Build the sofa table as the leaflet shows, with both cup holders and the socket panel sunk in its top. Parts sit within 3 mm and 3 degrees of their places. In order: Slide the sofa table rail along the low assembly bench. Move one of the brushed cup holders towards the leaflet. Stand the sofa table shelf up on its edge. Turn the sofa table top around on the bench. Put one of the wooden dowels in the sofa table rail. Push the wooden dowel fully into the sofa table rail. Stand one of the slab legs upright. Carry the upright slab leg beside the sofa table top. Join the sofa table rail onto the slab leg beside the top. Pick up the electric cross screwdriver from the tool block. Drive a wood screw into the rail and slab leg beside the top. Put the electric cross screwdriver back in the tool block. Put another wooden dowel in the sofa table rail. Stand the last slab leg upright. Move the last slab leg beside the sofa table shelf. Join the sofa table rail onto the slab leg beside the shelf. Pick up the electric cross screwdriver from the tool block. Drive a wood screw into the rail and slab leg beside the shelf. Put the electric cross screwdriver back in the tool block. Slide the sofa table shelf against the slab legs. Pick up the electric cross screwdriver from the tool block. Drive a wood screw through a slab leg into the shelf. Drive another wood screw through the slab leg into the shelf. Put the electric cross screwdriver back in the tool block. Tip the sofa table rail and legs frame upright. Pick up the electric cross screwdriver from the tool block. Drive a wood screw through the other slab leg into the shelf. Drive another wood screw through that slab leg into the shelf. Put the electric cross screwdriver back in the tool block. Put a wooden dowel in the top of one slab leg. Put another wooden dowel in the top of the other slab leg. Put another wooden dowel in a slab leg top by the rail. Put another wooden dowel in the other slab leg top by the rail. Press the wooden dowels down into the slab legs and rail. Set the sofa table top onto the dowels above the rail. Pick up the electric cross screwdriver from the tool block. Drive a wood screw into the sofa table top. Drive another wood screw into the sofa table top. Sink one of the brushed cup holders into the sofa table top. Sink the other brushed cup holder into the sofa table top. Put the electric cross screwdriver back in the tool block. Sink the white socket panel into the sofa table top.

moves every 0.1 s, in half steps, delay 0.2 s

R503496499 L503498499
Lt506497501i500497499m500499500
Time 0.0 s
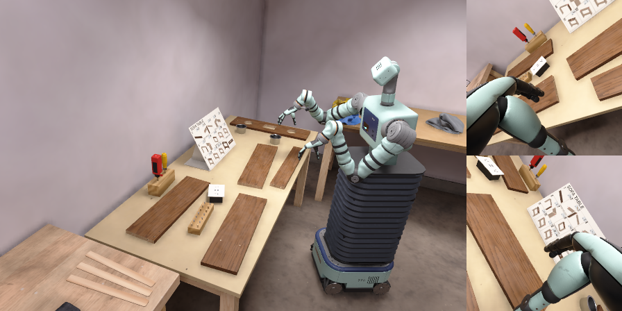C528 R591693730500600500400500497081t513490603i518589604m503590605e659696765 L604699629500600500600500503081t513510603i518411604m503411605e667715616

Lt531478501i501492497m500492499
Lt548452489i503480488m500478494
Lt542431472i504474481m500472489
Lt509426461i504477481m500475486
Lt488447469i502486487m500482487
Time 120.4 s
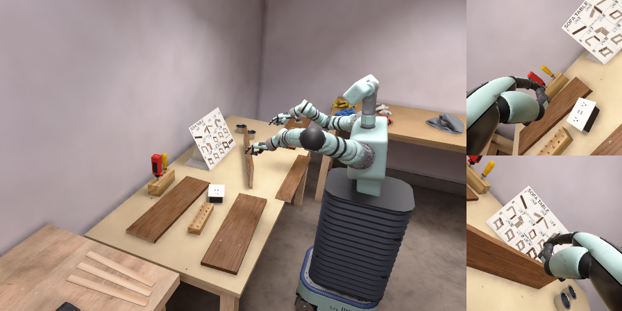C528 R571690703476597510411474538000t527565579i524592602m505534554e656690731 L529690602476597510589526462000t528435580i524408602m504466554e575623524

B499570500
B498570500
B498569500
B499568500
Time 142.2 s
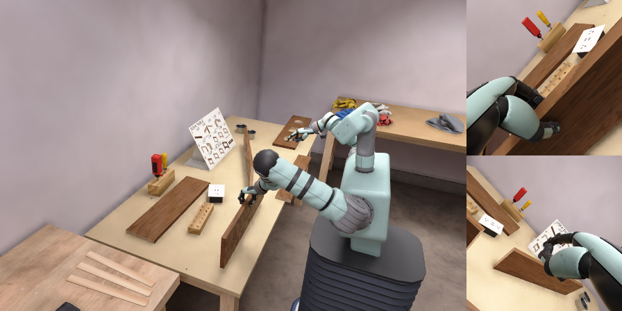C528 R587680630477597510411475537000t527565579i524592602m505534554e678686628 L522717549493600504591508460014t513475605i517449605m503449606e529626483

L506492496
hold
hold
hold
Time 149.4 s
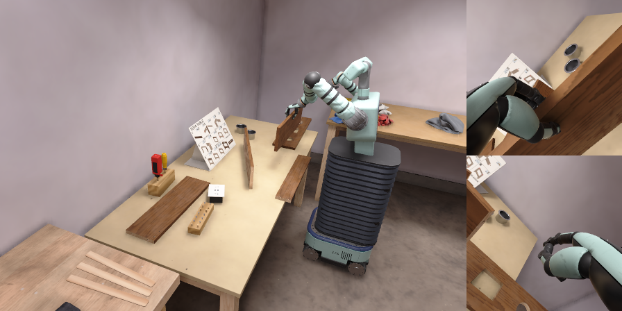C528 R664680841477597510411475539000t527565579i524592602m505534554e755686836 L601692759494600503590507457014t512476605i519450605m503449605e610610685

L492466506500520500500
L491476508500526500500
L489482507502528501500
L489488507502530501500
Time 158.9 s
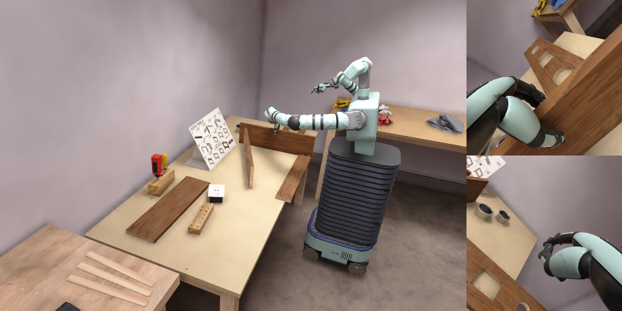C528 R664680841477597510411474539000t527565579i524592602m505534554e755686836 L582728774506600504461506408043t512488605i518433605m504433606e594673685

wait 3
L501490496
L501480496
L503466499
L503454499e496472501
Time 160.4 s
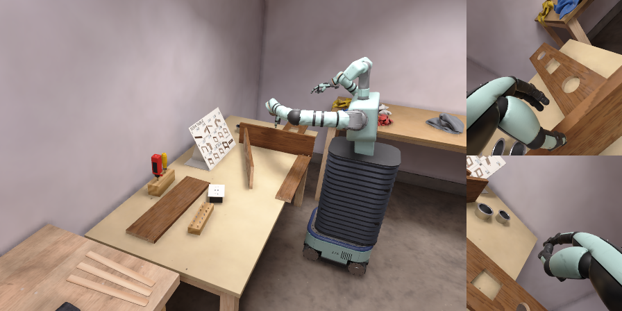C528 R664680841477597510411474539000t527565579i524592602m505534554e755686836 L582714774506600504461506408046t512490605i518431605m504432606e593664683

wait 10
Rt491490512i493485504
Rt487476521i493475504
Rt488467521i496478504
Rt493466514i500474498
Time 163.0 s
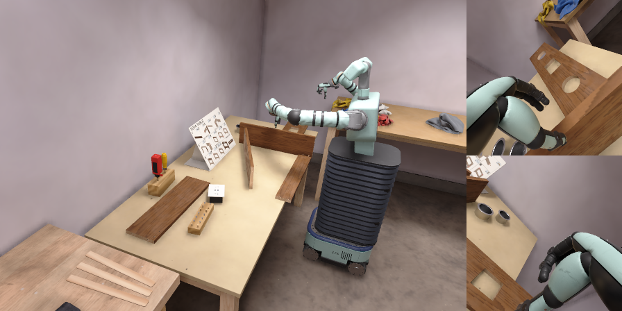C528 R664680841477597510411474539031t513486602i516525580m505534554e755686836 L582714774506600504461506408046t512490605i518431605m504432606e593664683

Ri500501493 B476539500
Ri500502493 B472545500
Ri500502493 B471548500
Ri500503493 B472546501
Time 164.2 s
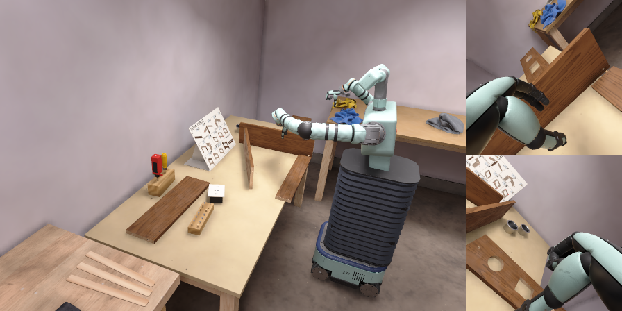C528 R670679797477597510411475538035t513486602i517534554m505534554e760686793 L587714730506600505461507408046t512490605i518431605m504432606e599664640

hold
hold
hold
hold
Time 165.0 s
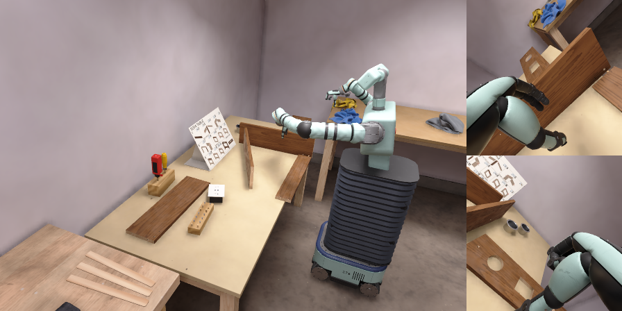C528 R670680797477597510411475538036t513486602i517535553m505534554e760686793 L588714730507600504462506408046t512490605i518431605m504431606e599664640

R496522486498486499500 L532520487488484479500
R496526486498484499500 L536524486487482475500
R497528484498482499500 L538526485486480472500
R497526482498480499500 L538524485486480472500
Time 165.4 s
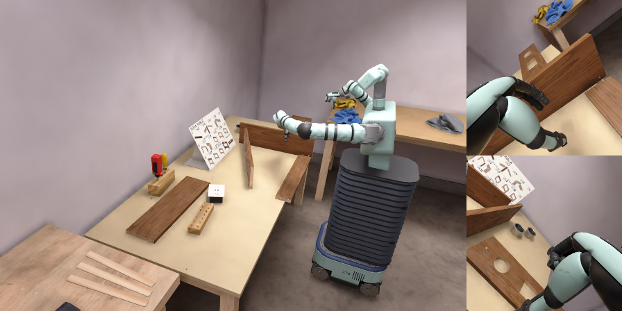C528 R669684795476597507408475531036t513486602i517535553m505534554e760691791 L593718728519598499471504404047t512490605i518431605m504431606e598665639

R497528484498480499500 L540522486487480475500
R495528484498482499500e488538486 L540520486487478475500
R495528484498482499500e488534486 L538518485488476473500
R495528484498480499500 L537516484488476473500
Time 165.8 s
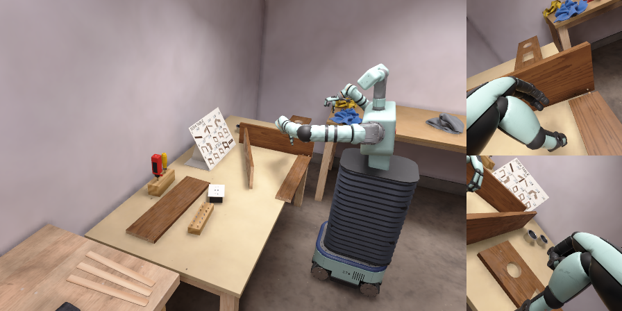C528 R668691792476597502404476517036t513486602i517535553m505534554e760698788 L603724726539592493487498401047t512490605i518431605m504431606e598668637

R497528484498480499500 L537516484487476475500e499504489
R497528484498482499500 L538514487489476475500e497502489
R495526484498482499500 L536510486491476476500e499510485
R495526484498482499500 L534510486489476475500e500522479
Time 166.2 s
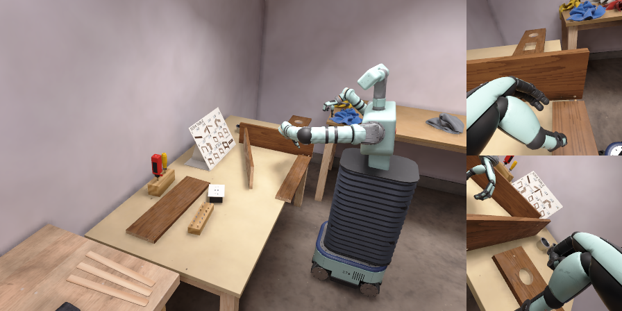C528 R666698789476597497403476503036t513486602i517535553m505534554e758704785 L612728723558581493504489401047t512490605i518431605m504431606e598669634

R497526484498482499500 L532508487489476475500e502522480
R497526484498482499500 L530508486491474476500e502514482
R495526484498482499500 L529506488491474476500e500506481
R496526486498484499500 L530506486491474476500e499506483
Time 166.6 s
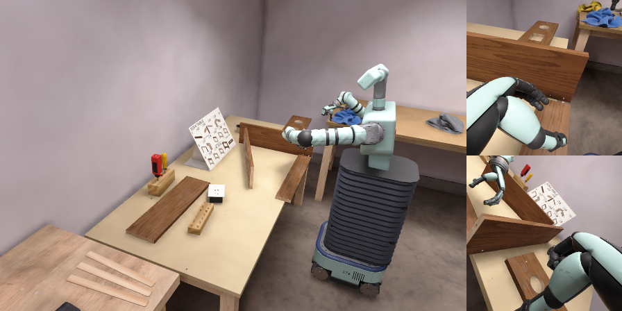C528 R665705786477597493403476490036t513486602i517535553m505534554e757709782 L620731720573568499520478405047t512490605i518431605m504431606e598672629

R496524486500484500500 L525506487491474476500e499504483
R496524486500484500500 L523504487493474477500e501502484
R496524486498484499500 L523504488493472477500
R497524484498484499500 L523504488491472476500
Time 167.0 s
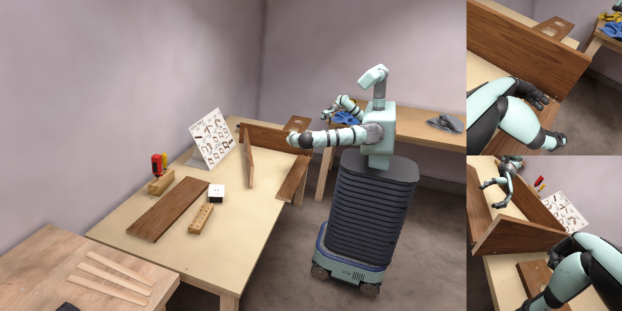C528 R664711783478597489405476479036t513486602i517535553m505534554e755712780 L625732719582556510532468411047t512490605i518431605m504431606e598672625

R496524486498484499500 L521506488493474477500
R495522488498484499500 L517504487493474477500
R496522486498484499500 L515504486493472477500
R496520486500486500500 L514502488494474479500
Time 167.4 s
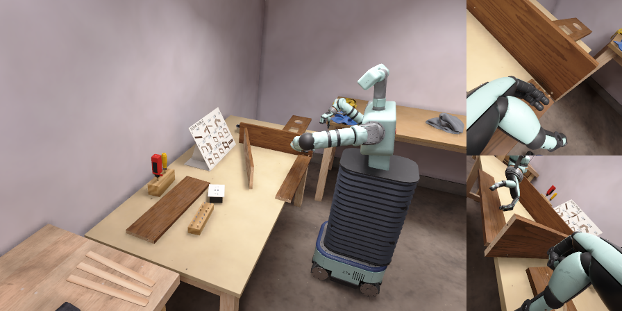C528 R663718780481597484409476466036t513486602i517535553m505534554e753715778 L631733717588539527544454423047t512490605i518431605m504431606e598672621

R499512491500492500500 L509500492495484488500
hold
hold
R501496498
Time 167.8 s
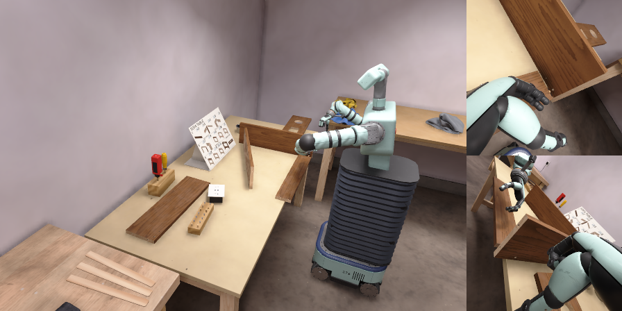C528 R662723778482597482413476457036t513486602i517535553m505534554e752716777 L633734715587528541550444434047t512490605i518431605m504431606e598672619

hold
hold
L503498499
hold
L501498498
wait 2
R500508494500492500500 L506500494497488489500
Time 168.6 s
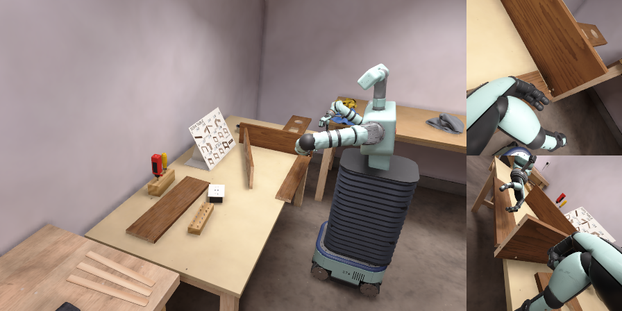C528 R662723778483597481413476457036t513486602i517535553m505534554e751716777 L633734715587529541550443434047t512490605i518431605m504431606e598672619

R497520489500486500500e485512495 L512504489494476479500
R496522486498486499500e483514493 L513504485495472477500
R496520486498486499500 L511504485495470477500
R496520486500486500500 L509506484495470477500
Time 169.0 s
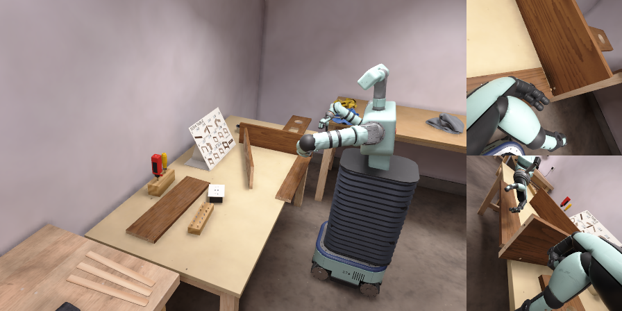C528 R662726776484597480416476451036t513486602i517535553m505534554e750717777 L635735714584521550551437442047t512490605i518431605m504431606e598672618

R495520488500486500500 L507506485495472477500
R495520488498486499500 L507504485495472477500
R495520488498486499500 L509504486494472479500
R497520489500486500500 L507506483494472479500
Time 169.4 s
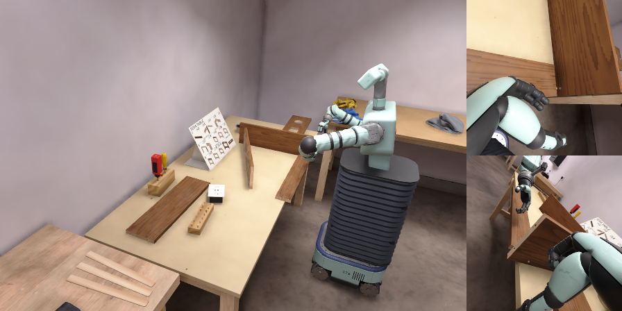C528 R660732774487596477422476443036t513486602i517535553m505534554e748719776 L636736712573510568550425457047t512490605i518431605m504431606e599674614

R497520489500486500500 L506506483495470477500
R497518489498486499500 L506506483497470478500
R496518486498486499500 L504506482496470480500
R495520488500488500500 L504508480496470480500e507518485
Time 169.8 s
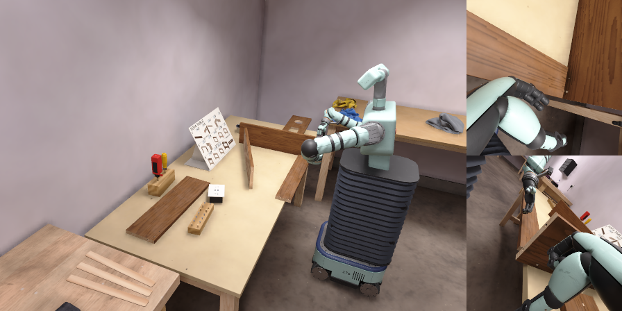C528 R659737771490596474428475435036t513486602i517535553m505534554e745720776 L636738709557502582545415471047t512490605i518431605m504431606e600676611

R497520489500488500500 L504508480497470478500
R497518489500486500500 L504508480497470478500
R497518489500486500500 L504508480496470480500
R497518489498488499500e481510494 L503508478498470480500
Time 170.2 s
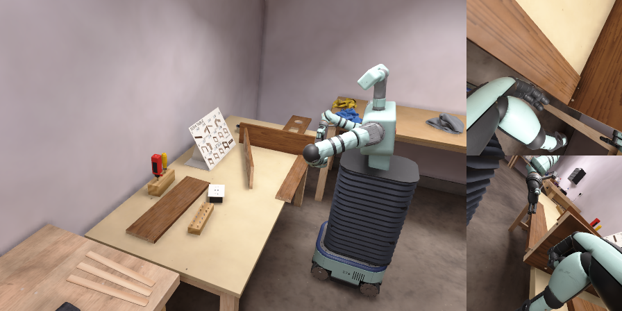C528 R659742769492596473436474428036t513486602i517535553m505534554e742721776 L636740705536497593535408483047t512490605i518431605m504431606e602681607

R497518491498488499500 L503508478498470480500
R495518488500488500500 L503508478498470480500
R495518488500488500500 L504510476498470480500
R497518491500488500500 L504510474498468480500
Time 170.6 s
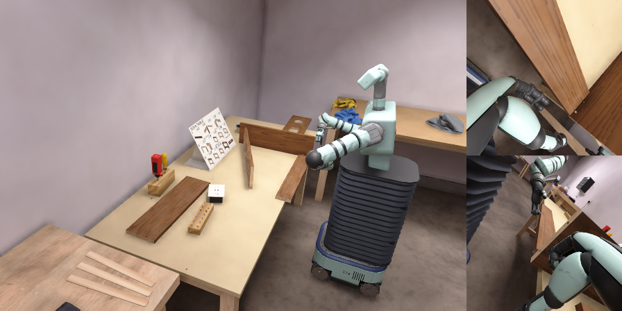C528 R658747766496596471443474422036t513486602i517535553m505534554e738723775 L636742701512495599523403493047t512490605i518431605m504431606e605687602

R497520491500488500500 L502510475497468482500
R493524489498488499500 L500514479497472482500
R487528489498488499500 L497522482499474485500
R477534493500492500500 L492536487500478487500
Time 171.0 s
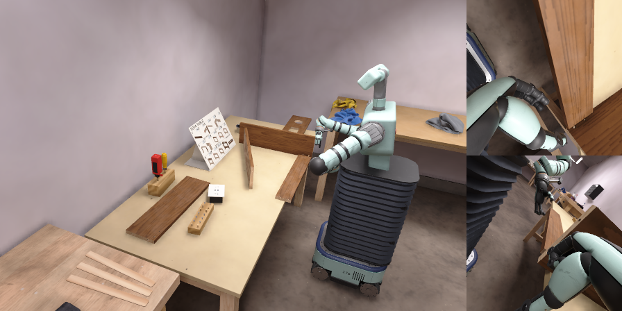C528 R657752764499595470451473417036t513486602i517535553m505534554e735723775 L635745696488497599510400499047t512490605i518431605m504431606e609693597

R471540493500494500500 L487544494499484491500
R468538494 L483546501499490496500
R470532496 L482542505
R478524497 L484530505
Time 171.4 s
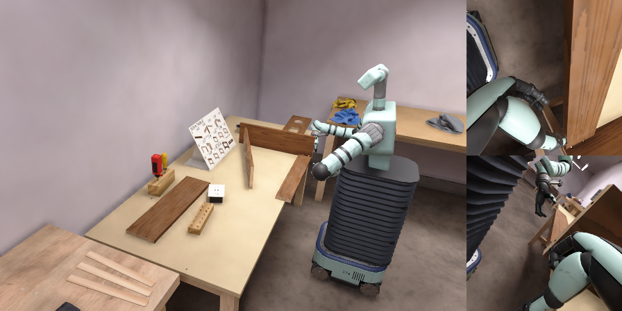C528 R651761763501595468456472415036t513486602i517535553m505534554e727725773 L632754694473500596501400500047t512490605i518431605m504431606e614700596

R488512498e481508488 L486516504498500499500
R496504499
R500498500502500501500 L500498500
hold
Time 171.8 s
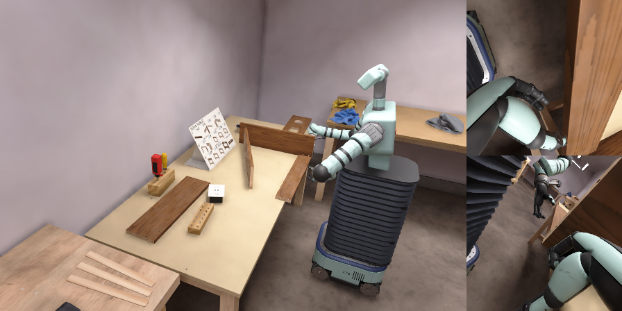C528 R646766762501595469456472415036t513486602i517535553m505534554e721727771 L629760695472500596500400501047t512490605i518431605m504431606e615703597

hold
R501498496 L496498501
R500498494 L490498505
R497498489 L480498508
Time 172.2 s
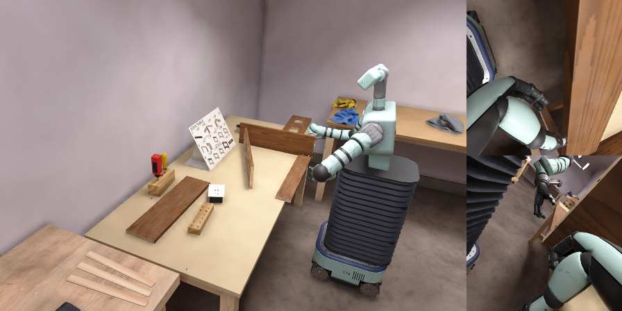C528 R646766762501595469456473414036t513486602i517535553m505534554e721727771 L628760695472501596500400501047t512490605i518431605m504431606e615703597

R496496486 L474498510
R495496484 L471498512
R495498484 L472498514
R497498489 L478498510
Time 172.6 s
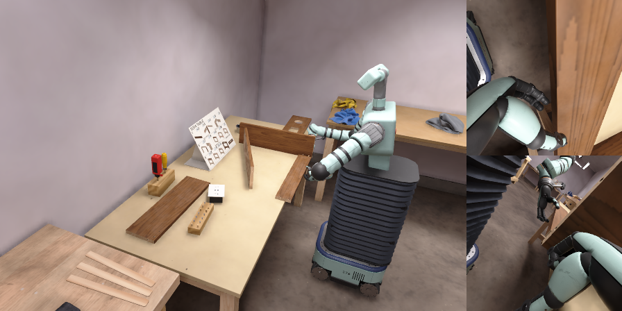C528 R646766760501595469456473414036t513486602i517535553m505534554e720728770 L623761697472501596500400501047t512490605i518431605m504431606e613701598

R498496493 L486496506e493490510
R499496496 Le494494506
hold
hold
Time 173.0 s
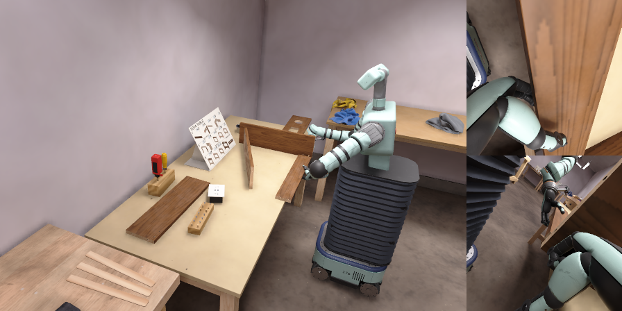C528 R644766758501595469456473414036t513486602i517535553m505534554e720728769 L619761699472501596500400501047t512490605i518431605m504431606e612700600

hold
Lt500498500i500503500m500503500
Lt500496500i500505500m500505500
Lt500495500i500505500m500505500
Li500505500m500506500
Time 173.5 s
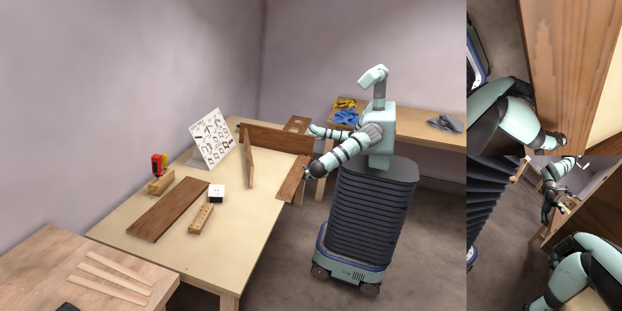C528 R644766758501595469456473414036t513486602i517535553m505534554e720729769 L619761699472501596500400501045t512490605i518432605m504432606e611700601

Lt500496500i500505500m500506500
Lt500495500i500505500m500506500
Lt500495500i500505500m500506500
Lt500495500i500505500m500506500
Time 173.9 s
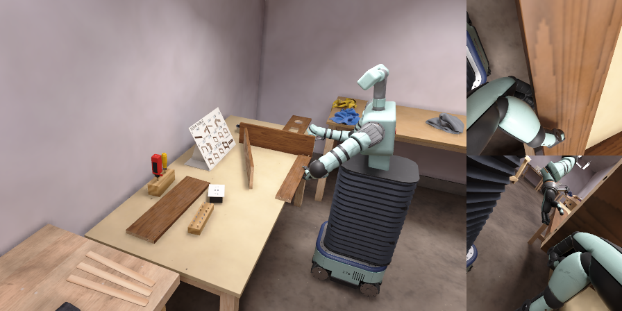C528 R644766758501595469456473414036t513486602i517535553m505534554e720729769 L619761699472501596500400501033t513485605i518439605m504440606e611700601

Lt500494500i500506500m500506500
Lt500494500i500506500m500506500
Lt500494500i500506500m500506500
Lt500494500i500506500m500501500
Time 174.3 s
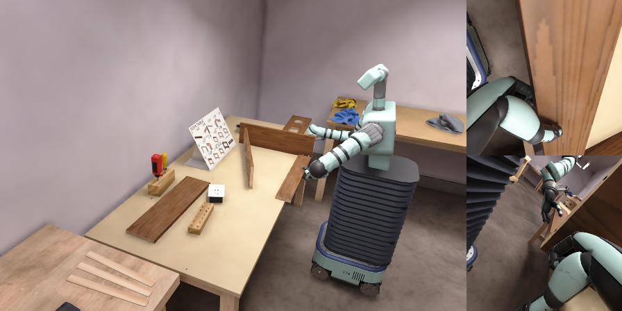C528 R644766758501595469456473414036t513486602i517535553m505534554e720729769 L619761699472501596500400501020t513478605i518445606m504447606e611700601

Lt500497499i500502500m500502499
Lt501482494i499510496m500507496
R503498499 Lt503469486i499519491m500513494
Lt505461478i499525486m500516492
L501498498t505462479i498524487
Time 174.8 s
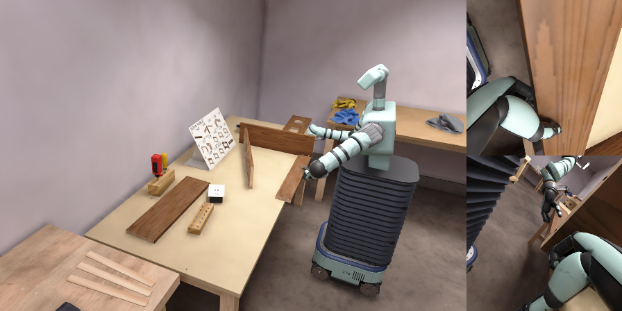C528 R644766758501595469456473414036t513486602i517535553m505534554e720729769 L619761699472501596500400501015t513476605i518448606m504448606e611700601

Li497525488
Lt506462479i499524488
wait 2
R499496496 L504496501
R498496493 L505494504
